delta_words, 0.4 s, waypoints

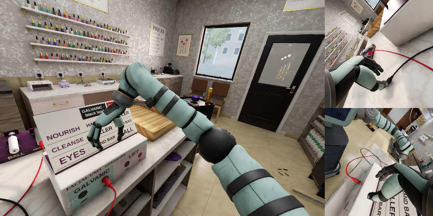R -130 235 296, 3 100 2, -75 4 -66, 43, tips 12 11 105, 21 67 105, 5 68 105. L -430 345 207, -7 99 10, -6 10 -99, 24, tips 12 -21 104, 20 -58 106, 6 -58 105. Base. Camera 1281, 4 36 93, 99 -10 0

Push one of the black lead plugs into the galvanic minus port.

R away 1 close 1t500500500i500500500m500499500 L left 2 down 27 away 6 tipnear 6 ccw 5 tipright 3 open 1t501501501i501499500m500499500 B500500500
